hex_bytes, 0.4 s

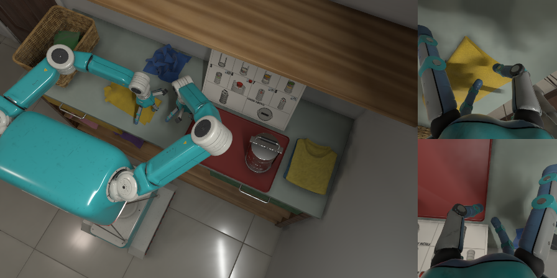R -92 1196 557, 1 100 0, -43 0 90, 24, tips 0 -19 123, 96 0 108, 0 19 123, -96 0 108. L -278 1289 626, 0 100 0, 85 0 -52, 30, tips 0 22 123, 97 0 108, 0 -22 123, -96 0 109. Base. Camera 1330, 0 94 34, 100 0 0

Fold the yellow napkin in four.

800800800800800800CFC8008008008008008008008008008008008007FC7F2820800800800C23800800800800800800800800800800800800800800800
